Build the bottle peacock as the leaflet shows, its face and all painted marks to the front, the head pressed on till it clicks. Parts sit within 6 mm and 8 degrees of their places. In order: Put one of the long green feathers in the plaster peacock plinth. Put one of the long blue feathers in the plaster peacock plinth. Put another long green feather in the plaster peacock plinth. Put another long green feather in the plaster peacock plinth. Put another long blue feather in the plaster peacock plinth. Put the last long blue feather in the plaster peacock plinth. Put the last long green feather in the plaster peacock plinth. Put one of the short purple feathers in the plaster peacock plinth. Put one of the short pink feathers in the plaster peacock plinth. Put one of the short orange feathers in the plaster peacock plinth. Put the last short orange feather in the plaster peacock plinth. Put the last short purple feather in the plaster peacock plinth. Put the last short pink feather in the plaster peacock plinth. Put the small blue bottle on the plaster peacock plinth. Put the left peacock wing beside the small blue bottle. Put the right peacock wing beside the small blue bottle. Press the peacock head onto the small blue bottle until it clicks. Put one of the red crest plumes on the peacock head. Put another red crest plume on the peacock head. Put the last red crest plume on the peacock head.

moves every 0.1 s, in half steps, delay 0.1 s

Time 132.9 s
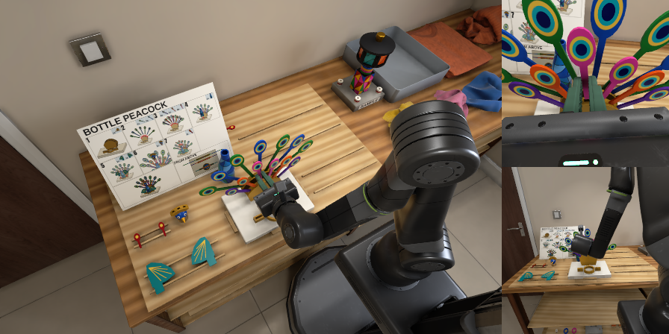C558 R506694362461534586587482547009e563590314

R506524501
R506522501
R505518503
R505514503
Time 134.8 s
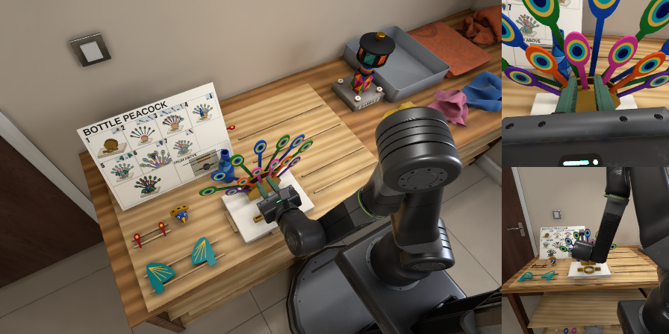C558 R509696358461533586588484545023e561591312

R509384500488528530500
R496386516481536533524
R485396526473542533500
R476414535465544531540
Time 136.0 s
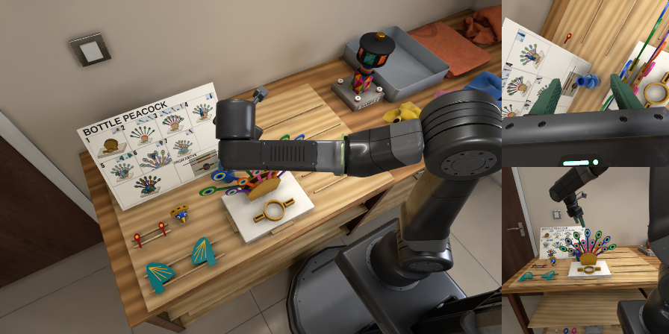C558 R491661376501584554585528456070e571587317

R458598529444512506500
R474588518454508504500
R487568507466504504500
R496538500479502504500
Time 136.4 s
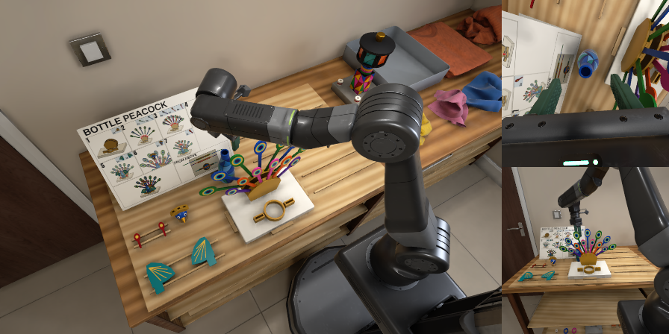C558 R479684384501600510578505437070e554598331

R501514498
hold
R503498499500500500500
hold
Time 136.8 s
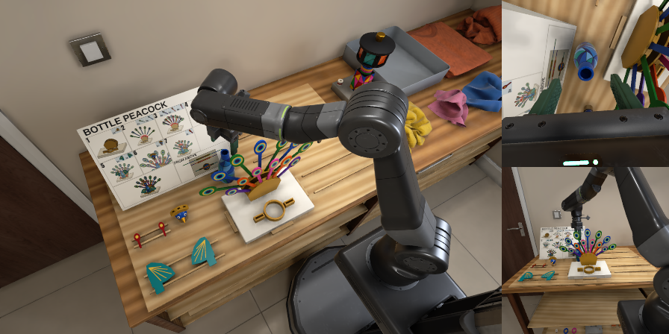C558 R479689384500600500577500436070e551600334

hold
R503514499500502500480
R504530497
R503546499500502500500
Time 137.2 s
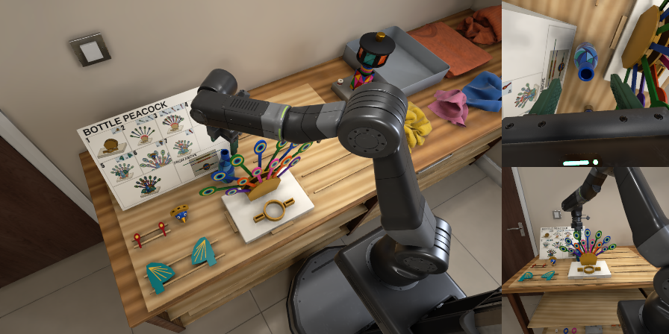C558 R479690384500600500577500436070e551601335

R503550499500502500500
R503544499
R504530497
R504514497500500500500
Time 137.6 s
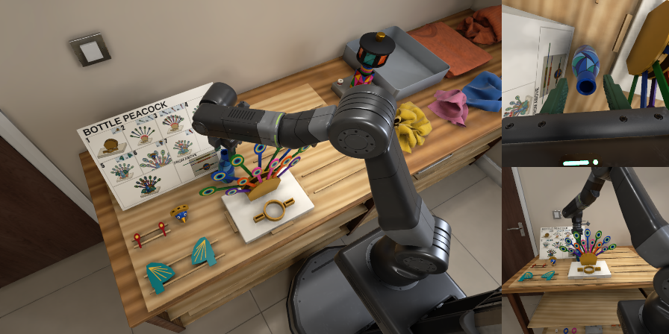C558 R479701384500600500576500435050e548604336

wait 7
R503498499500500500471
hold
hold
hold
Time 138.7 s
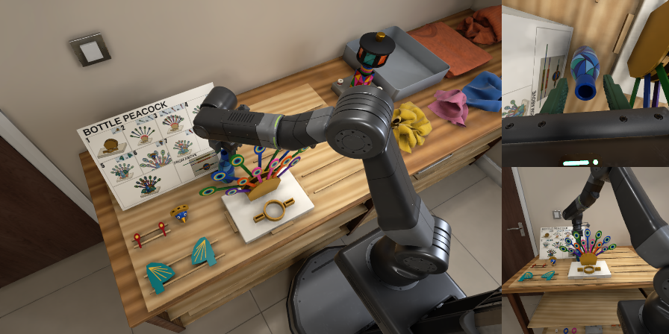C558 R479703384501600500576499435050e547604336

hold
hold
hold
hold
R503486499501500503494
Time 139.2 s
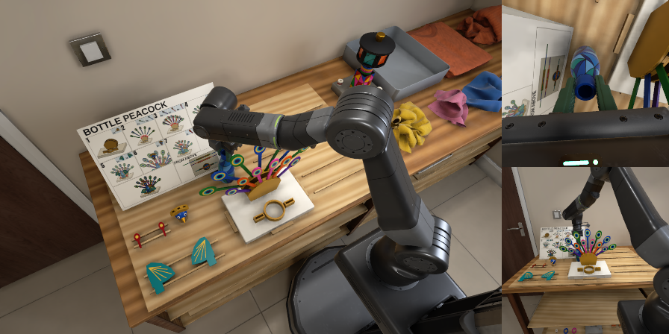C558 R479703384501600500576500435027e547604336

R503466499
R502436497502498508500
R499408493507496516500
R501390487510492519500
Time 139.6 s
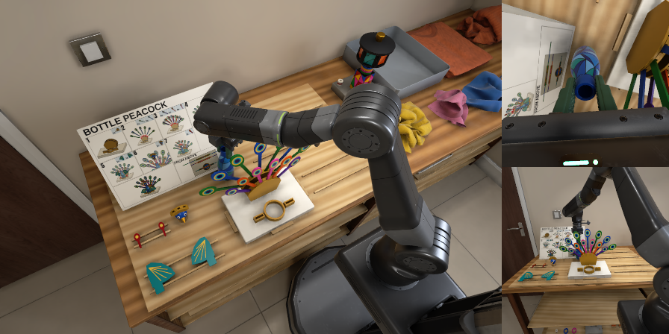C558 R479696384497600501576502435027e551601335

R502382480510488519500
R503384474510486519500
R506386464510484519500
R510390453512480520500
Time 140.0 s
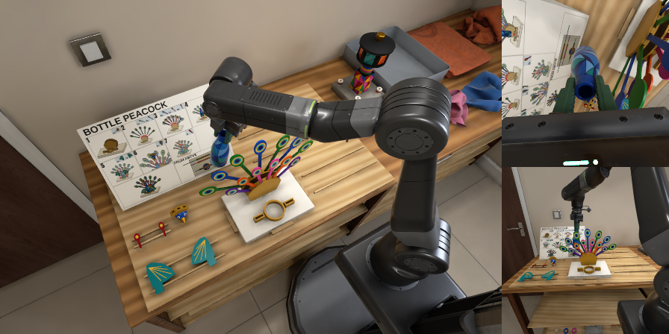C558 R478671380482598507580519443027e565591327

R516394443513474518500
R525404434512468516500
R534418423513464514500
R544440412513458510500
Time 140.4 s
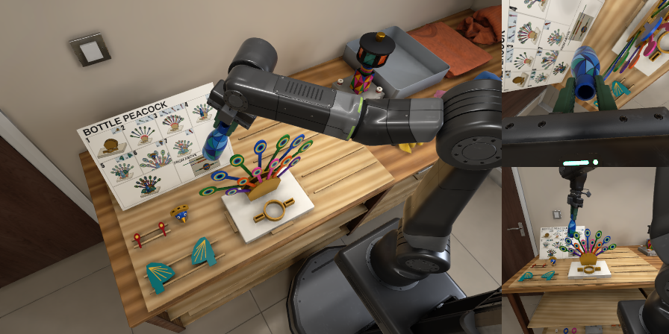C558 R482648368467594511586534462027e582584318

R557470406514450503500
R568510412515446494500
R573546426514448487500
R572574449511452481500
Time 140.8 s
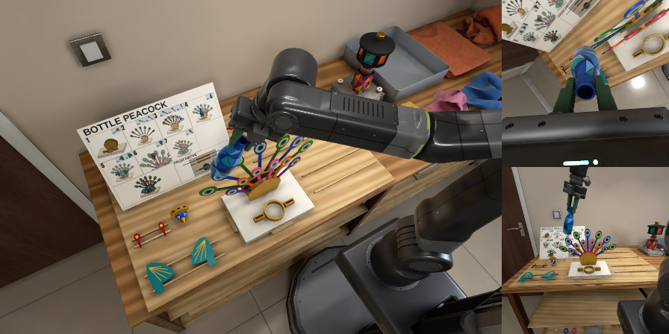C558 R494642348461592508592539499027e602580310

R568594469506458476500
R560604490506466473500
R556608506504472472500
R551606519500476470500
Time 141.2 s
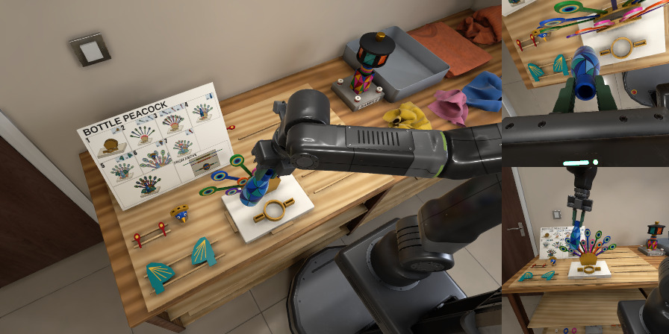C558 R508662340475597504592522532027e607580309

R542600531498482471500
R533584532498486476500
R519562527498490483500
R511536518499496490500
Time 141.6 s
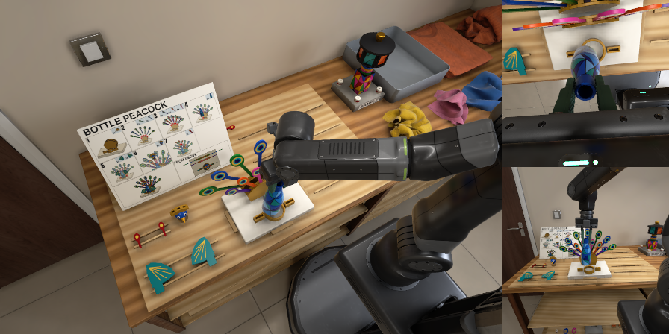C558 R518684346496600501589504545027e595581312

R506512506
R504500500500500500500
hold
hold
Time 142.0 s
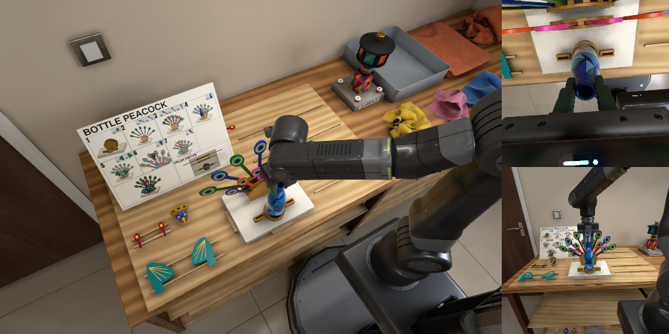C558 R519689348500600500588500547027e590582313

hold
hold
R499498502
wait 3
R503504499
R502510501
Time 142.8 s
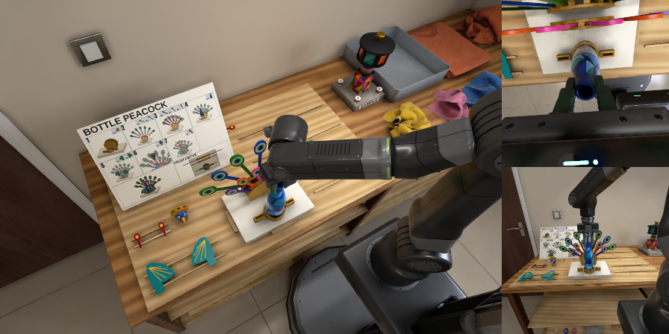C558 R519689348500600500588500547027e590582314

R500516500500498500500
R500520500
R503520499
R503520499
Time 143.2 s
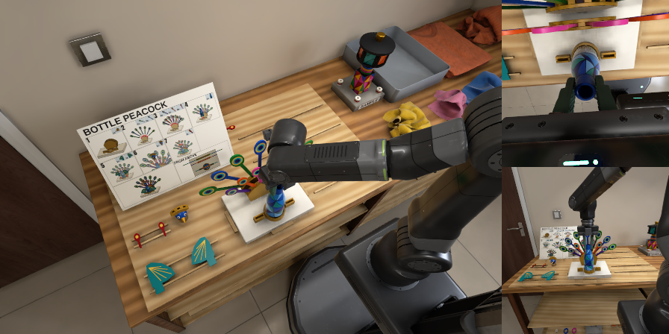C558 R518692348500600500588500548027e588582314

R502516501
R502512501
hold
hold
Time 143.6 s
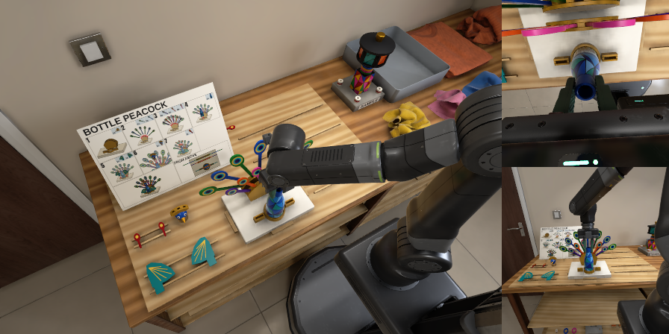C558 R519696348500600500588500548027e585583315

R502500501500500500519
hold
hold
hold
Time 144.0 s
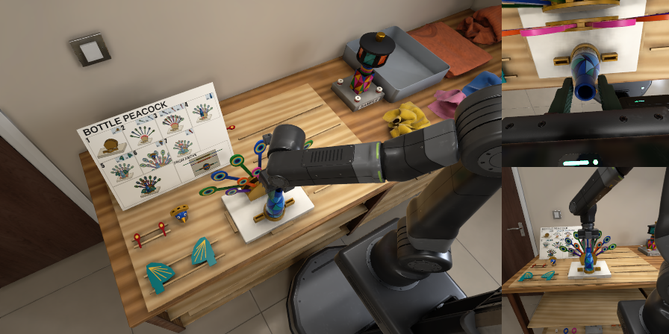C558 R519696348500600500588500548045e585583315

R503496499
R501482498
R498464499
R493454496499500502500
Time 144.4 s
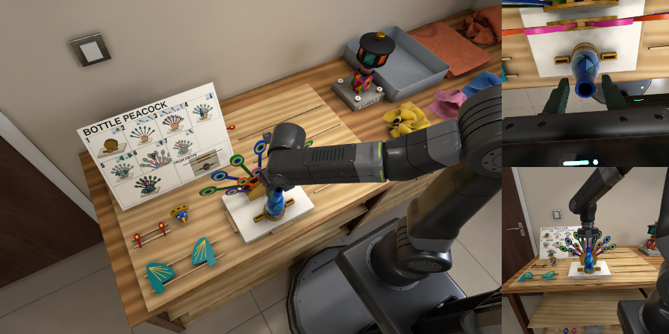C558 R518694348500600500588500548046e586583314

R480452491497500505500
R451458477493500508500
R419468464491500509518
R400490453485498506500
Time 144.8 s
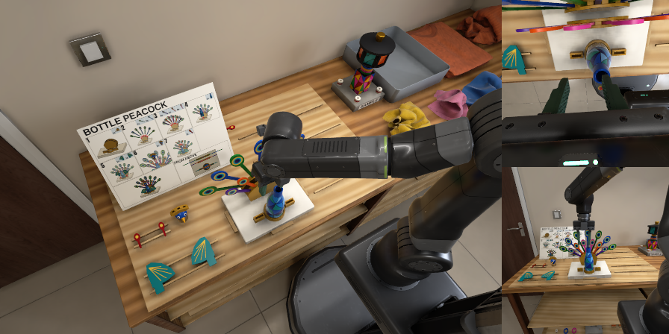C558 R510684344496600497588505548046e589582313

R397512451483498502536
R398534452483500497500
R407550453483502493540
R415566455484502489540
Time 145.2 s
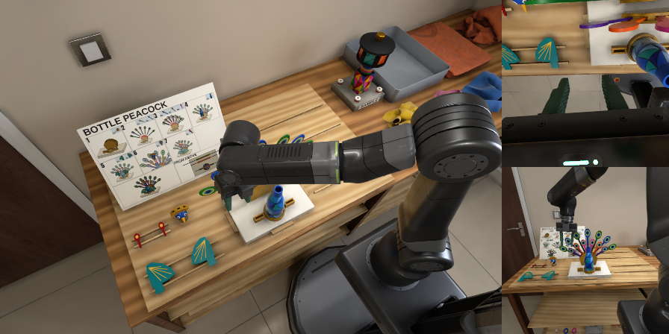C558 R488688334497599485587510547046e571587315

R423576457486502488540
R430582457488504489540
R439584454488504489531
R447586455491502488500
